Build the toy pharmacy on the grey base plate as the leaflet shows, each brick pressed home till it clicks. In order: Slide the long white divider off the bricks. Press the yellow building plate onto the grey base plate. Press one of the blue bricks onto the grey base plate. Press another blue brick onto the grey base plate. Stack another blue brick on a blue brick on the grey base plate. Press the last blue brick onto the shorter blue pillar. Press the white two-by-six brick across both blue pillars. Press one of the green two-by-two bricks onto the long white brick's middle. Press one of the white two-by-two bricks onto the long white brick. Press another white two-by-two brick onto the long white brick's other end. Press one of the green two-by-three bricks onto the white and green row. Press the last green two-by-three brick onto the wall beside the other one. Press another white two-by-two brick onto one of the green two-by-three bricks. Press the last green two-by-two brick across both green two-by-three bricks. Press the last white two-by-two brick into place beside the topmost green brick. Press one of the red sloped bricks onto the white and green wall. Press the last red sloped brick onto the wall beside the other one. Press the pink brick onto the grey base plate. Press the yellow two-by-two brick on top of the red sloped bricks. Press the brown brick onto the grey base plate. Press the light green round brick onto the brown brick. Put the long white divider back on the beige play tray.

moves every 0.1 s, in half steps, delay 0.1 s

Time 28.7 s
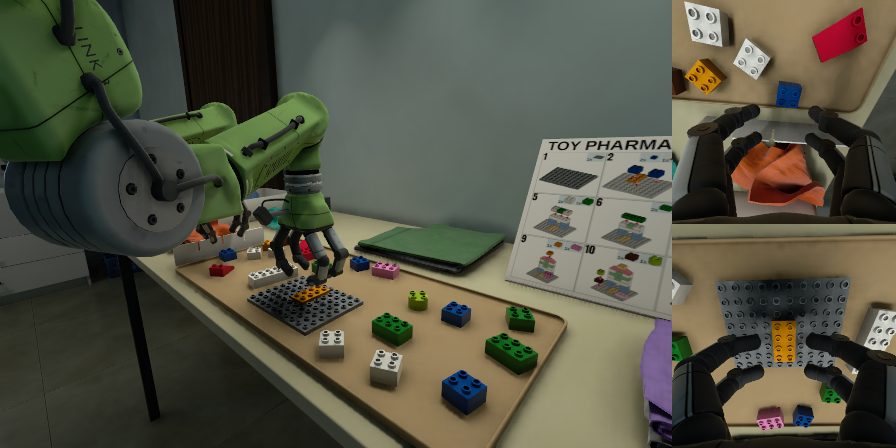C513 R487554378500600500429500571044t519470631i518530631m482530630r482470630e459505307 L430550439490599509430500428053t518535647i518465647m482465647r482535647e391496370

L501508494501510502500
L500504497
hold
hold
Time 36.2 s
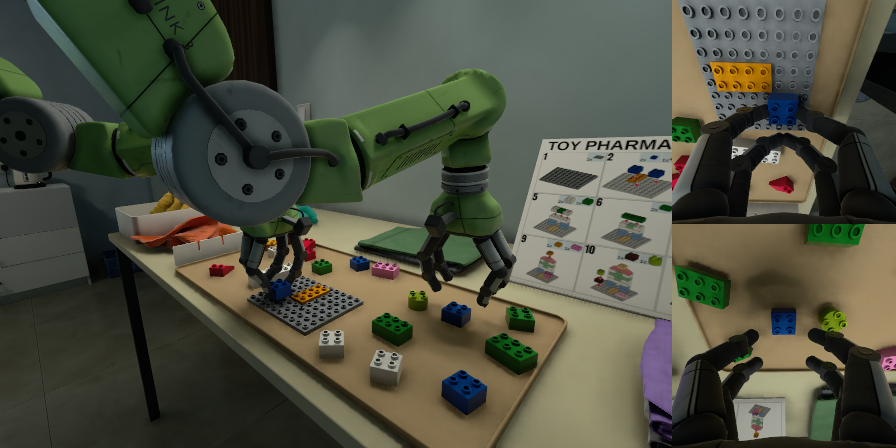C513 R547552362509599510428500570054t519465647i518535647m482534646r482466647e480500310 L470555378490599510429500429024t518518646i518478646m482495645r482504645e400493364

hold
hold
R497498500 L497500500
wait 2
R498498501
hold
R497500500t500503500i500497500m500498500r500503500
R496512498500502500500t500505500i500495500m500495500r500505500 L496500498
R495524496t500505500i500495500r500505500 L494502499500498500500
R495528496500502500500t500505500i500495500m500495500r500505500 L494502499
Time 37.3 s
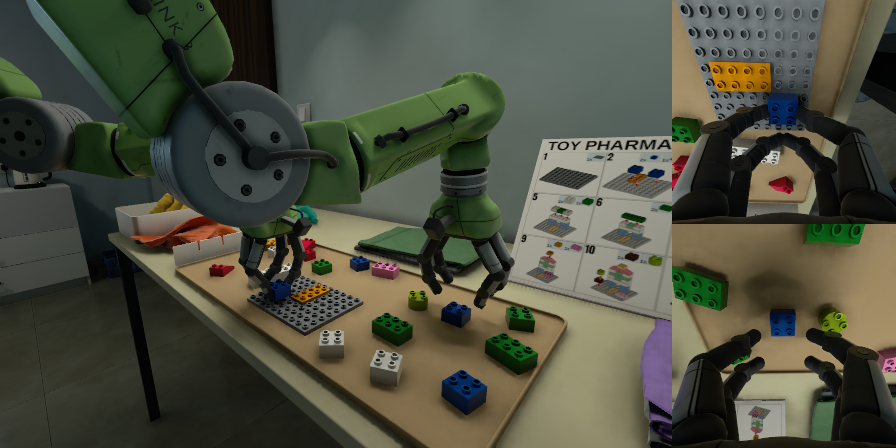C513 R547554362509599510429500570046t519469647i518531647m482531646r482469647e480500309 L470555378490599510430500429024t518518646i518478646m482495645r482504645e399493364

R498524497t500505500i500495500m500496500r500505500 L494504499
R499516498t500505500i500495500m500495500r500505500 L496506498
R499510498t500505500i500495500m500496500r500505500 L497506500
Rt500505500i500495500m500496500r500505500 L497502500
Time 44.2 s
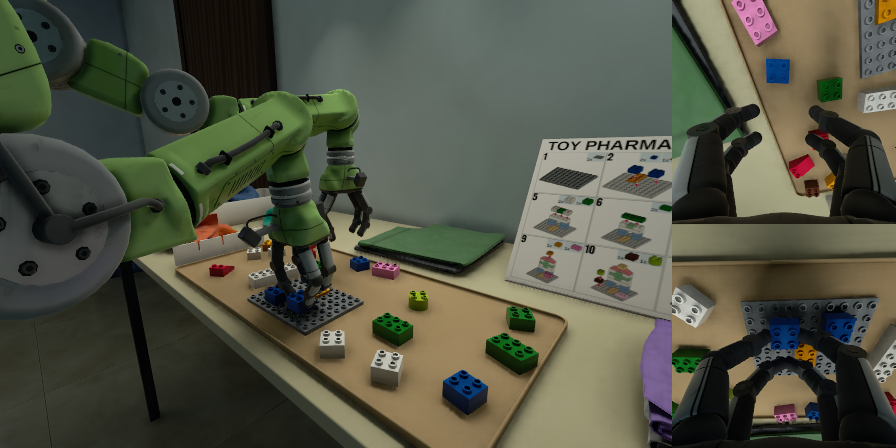C513 R488555368510599510429500571024t518481645i518521646m482506646r482497646e453508291 L502547425500600500411500455054t518535647i518465646m482466647r482535646e434481388

hold
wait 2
R499500498
R499502496500498500500
hold
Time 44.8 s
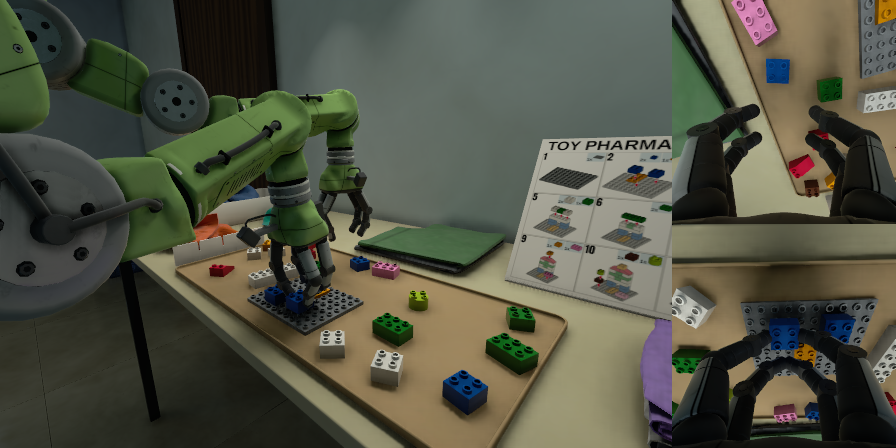C513 R487555367510599510429500571024t518481645i518521646m482506646r482497646e452508291 L502547425500600500411500455054t518535647i518465646m482466647r482535646e434481388

R499502496
R499504498
R499506498
R498504497
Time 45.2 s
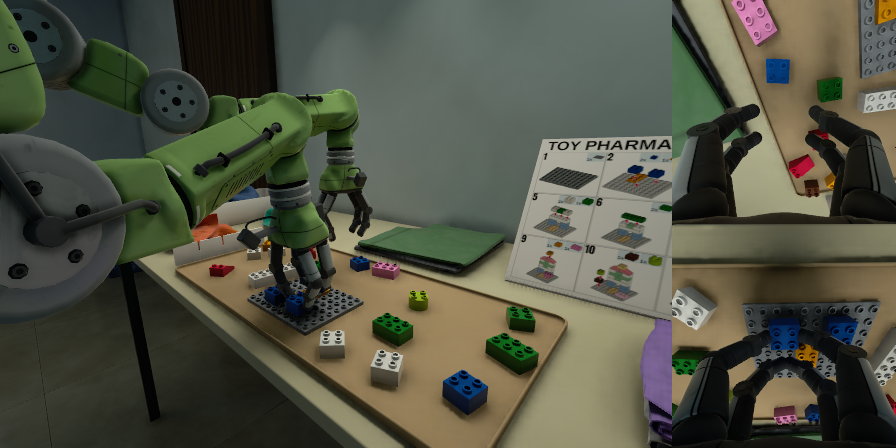C513 R487556367509599510429500570024t518481645i518521646m482506646r482497646e452508290 L502547425500600500411500455054t518535647i518465646m482466647r482535646e434481388

hold
R499502496
R502502499
hold
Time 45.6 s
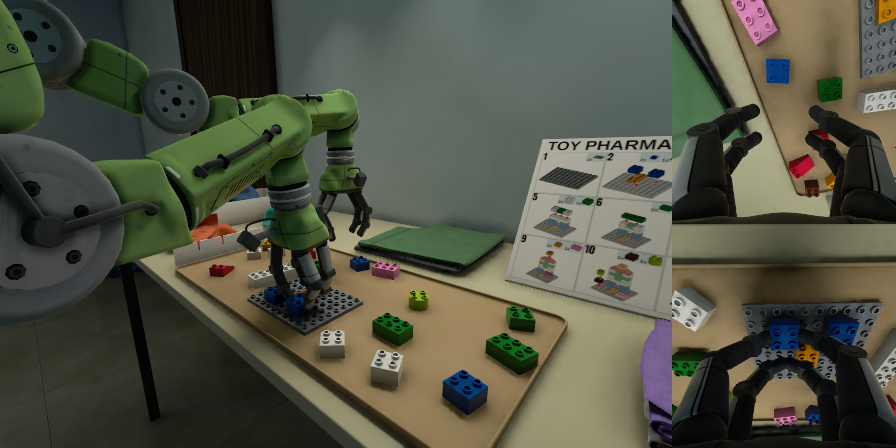C513 R487556367509599510429500570024t518481645i518521646m482506646r482497646e452508290 L502547425500600500411500455054t518535647i518465646m482466647r482535646e434481388

R498500501
hold
R496500501
R496502498
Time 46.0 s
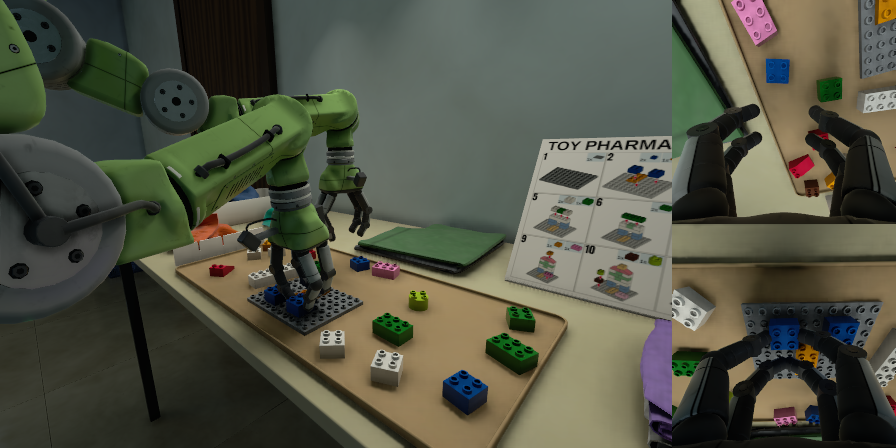C513 R487556367509599510429500570024t518481645i518521646m482506646r482497646e452508291 L503547425500600500411500455054t518535647i518465646m482466647r482535646e434481388

R498502497
R498506497
R499510498
R499514498
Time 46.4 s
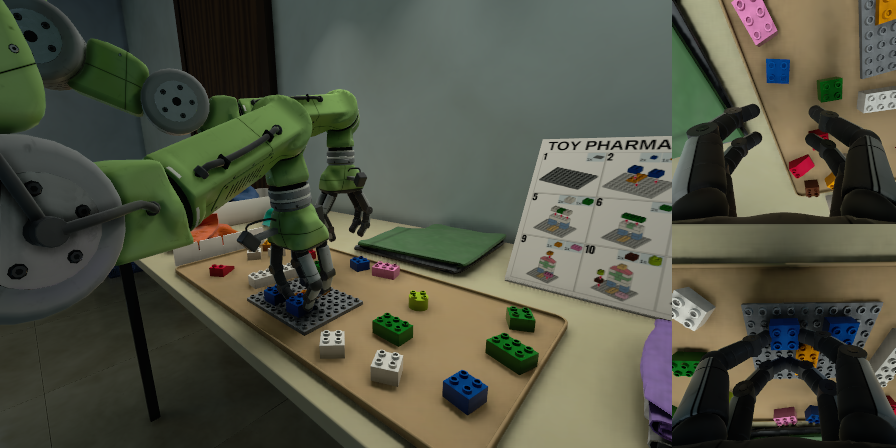C513 R487557367510599510429500570024t518481645i518521645m482506646r482497646e452508290 L502546425500600500411500455054t518535647i518465646m482466647r482535646e434481388

R499516498
R499516498
R499516498
Rt501532483i500455473
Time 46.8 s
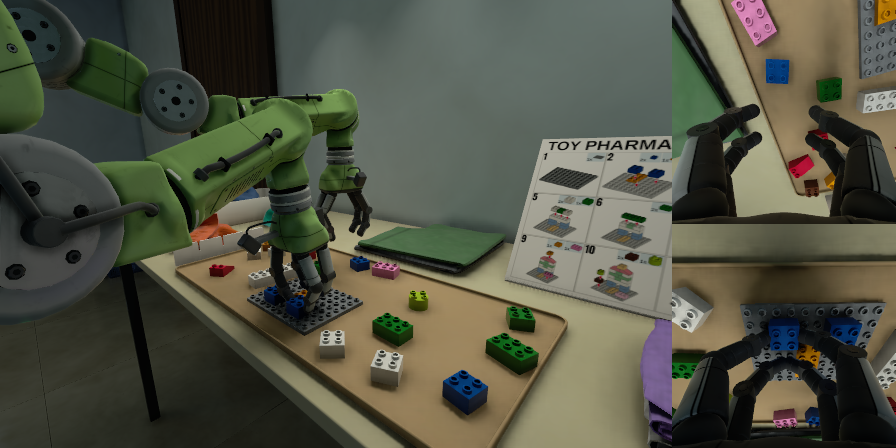C513 R487558367509599510429500570024t518480645i518521645m482506646r482497646e452508291 L502546425500600500411500455054t518535647i518465646m482466647r482535646e434481388

hold
hold
R498510497t500517493i500475490m500475486r500526485
R498504497t499500500i500499500m500499500r500501500
R498502497t500499500i500501500m500501500r500499500
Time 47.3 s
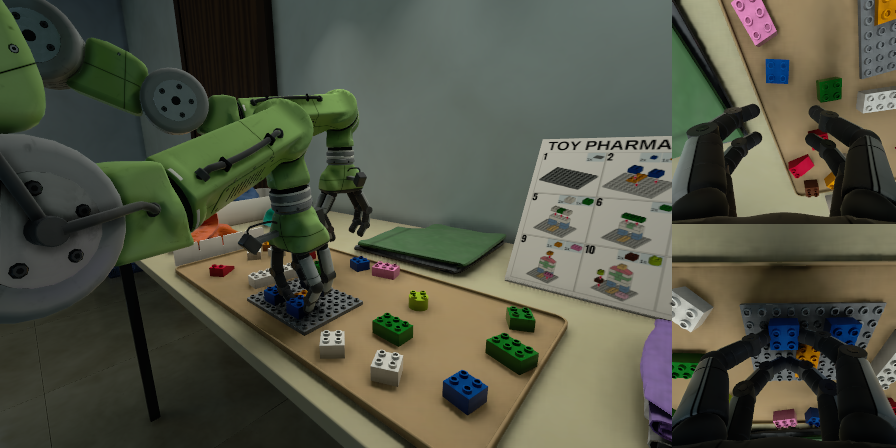C513 R487558367509599510429500570025t518480645i518521645m482507646r482497646e452508291 L502547425500600500411500455054t518535647i518465646m482466647r482535646e434481388

R499500496t500499500i500501500m500501499r500499499
Rt500499500i500501500m500501499r500499499
R499498498t500498500i500501500m500502499r500499499 L499498498
R499488498t500491500i500508500m500512500r500488500 L502500493501500502500
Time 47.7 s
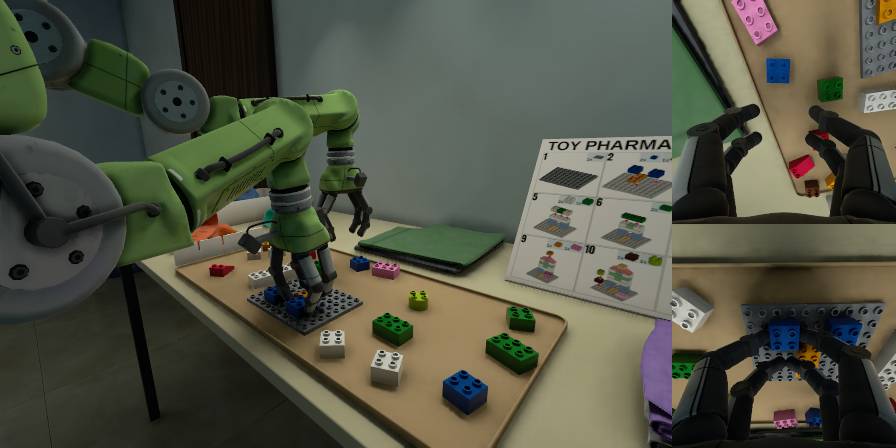C513 R487558367509599510429500570030t518478645i518524645m482509646r482494646e452508290 L503547425500600500411500455054t518535647i518465646m482466647r482535646e434481388

R499478498500498500500t500485501i500517501m500523501r500477501 L508500487505500504500
R506472495500490500500t500486501i500515501m500522501r500474501 L516504478511500504500
R515472494502482499500t500493500i500507500m500515500r500481500 L525508469514500505500
R523480491500472500500t500499500i500500501m500507500 L525514467513500508500
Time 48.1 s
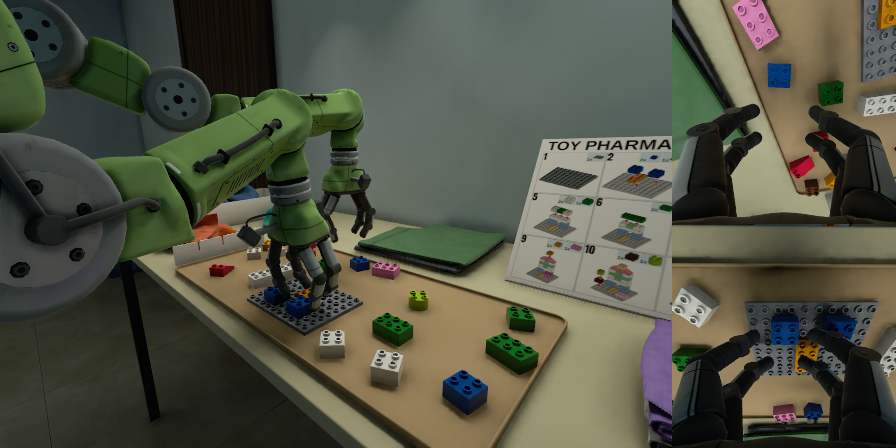C513 R488553366509599511426500567060t518462646i518539646m482530647r482472647e452508291 L505547422498600505411500455054t518535647i518465646m482466647r482535646e437480386

R528490487499466498500t500503500i500497500 L521516472512502506500
R529496486499462498500i500496500 L513518481508500504500
R529498486500460500500 L506514491
R529496486500460500500 L500506497502500499500
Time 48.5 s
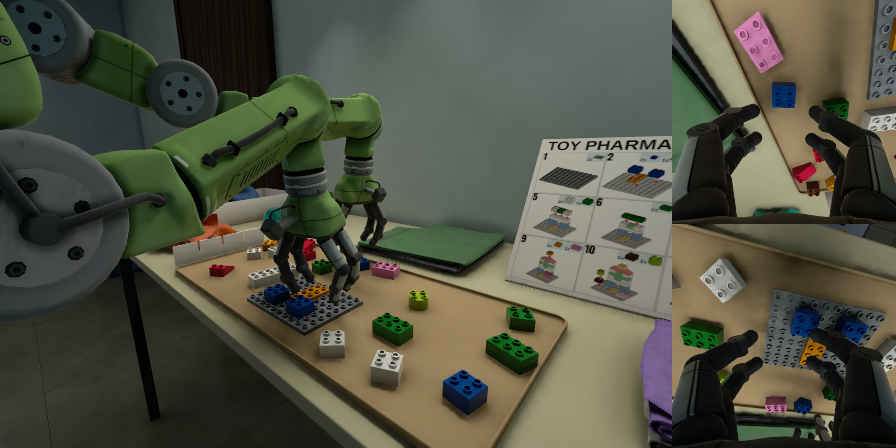C513 R494551364506599512411500546055t518464646i518536646m482535647r482465647e453507291 L509551418493599512411499455054t518535647i518465646m482466647r482535646e442479383

R529496486500460500500
R528498484499460498500
R527498483499460498500
R527498483502460499500
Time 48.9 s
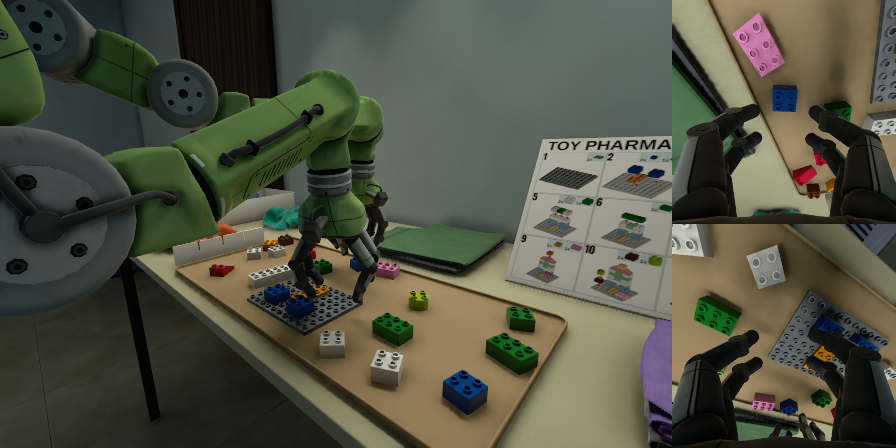C513 R501551361502599513402500519054t518465646i518535646m482535647r482465647e454507292 L509552417494599512411500455054t518535647i518465646m482466647r482535646e441479383

R527498483502460499500
R526498481499460498500
R524496482499462498500
R523496481500462500500
